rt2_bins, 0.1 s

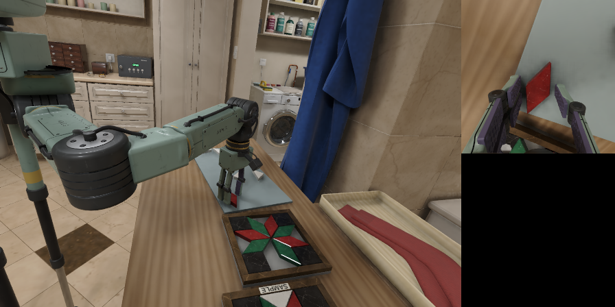R 686 -112 33, 0 0 -100, 89 45 0, 47. Base. Camera 468 -664 422, 31 86 -40, 95 -30 10

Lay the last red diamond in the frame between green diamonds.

0 128 128 128 128 128 128 197 128 128 128
